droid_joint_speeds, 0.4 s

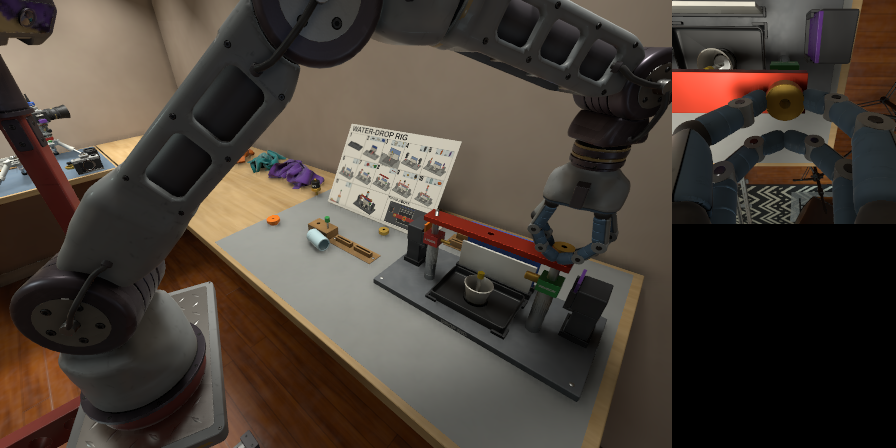R joints 14 42 69 0 68 52, 962 -161 975, 1 0 -100, 41 -91 1, 25, tips 19 -19 146, 18 21 147, -18 5 141, -18 -5 141. Torso joints 353. Base. Camera 489 -401 1291, 30 80 -52, 92 -38 -6

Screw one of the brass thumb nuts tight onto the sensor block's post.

[-0.05, -0.01, 0.01, 0.00, -0.01, 2.15, 0.92, 0.000, 0.000, 0.000, 0.000, 0.000, 0.000, 0.000, 0.000, 0.000, 0.000, 0.000, 0.000, 0.000, 0.000, 0.000, 0.000]
